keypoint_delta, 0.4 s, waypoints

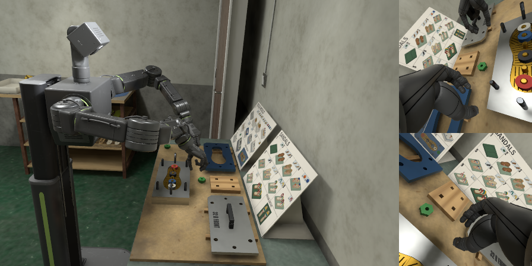R 21 584 1103, -3 100 -2, 99 3 11, 29, tips 13 19 105, 20 60 105, 6 60 105, -8 34 55, -18 33 50. L -7 583 1314, -1 100 -1, -73 0 68, 33, tips 13 -17 105, 20 -62 106, 5 -62 106, -9 -34 56, -18 -33 50. Base. Camera 714, 2 36 93, 100 -6 0

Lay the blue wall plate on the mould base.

R556529626491499505510499498t500497500i500503500m500503500r500500499l500500500 L617507546483500489520500518t500503500i500497500m500497500r500500500l500500499 B500500500
